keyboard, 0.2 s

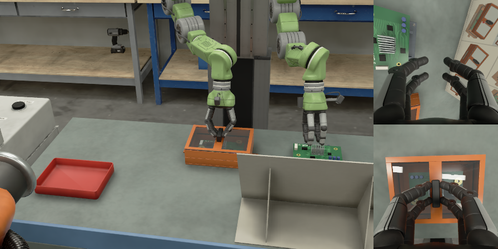R 73 829 1362, -6 95 -30, -98 0 21, 13, tips 18 -14 147, 18 15 147, -18 15 147, -18 -14 147. L 357 781 1218, 0 93 -36, -4 -36 -93, 28, tips 18 22 147, 18 -22 147, -18 -22 147, -18 22 147. Base. Camera 917, -3 50 86, 100 5 0

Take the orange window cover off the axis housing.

R> x13 thumb 0 20 -12 index 0 -33 -19 middle 0 -33 -19 ring 0 32 -20 L> x1
